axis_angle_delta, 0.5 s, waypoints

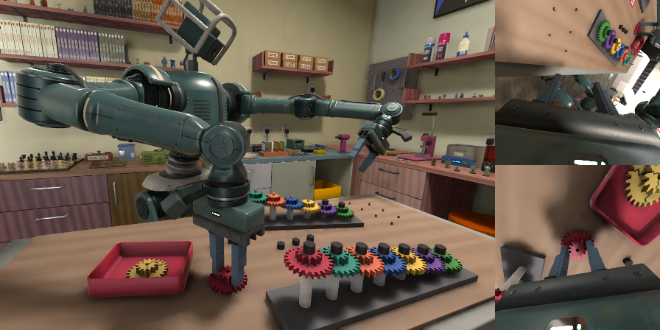R 485 -384 29, 0 1 -100, -100 9 0, 33. L 585 181 136, -33 -59 -74, -38 -64 67, 60. Base. Camera 697 -660 278, -53 82 -20, 84 55 2

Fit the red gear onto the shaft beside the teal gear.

right position: -0.3 0.5 1.6; rotation: -0.50 0.27 -0.82 0.1; gripper: 0.0
left position: 0.0 0.0 0.0; rotation: 0.92 0.04 -0.39 0.1
base: 0.0 0.0 0.0
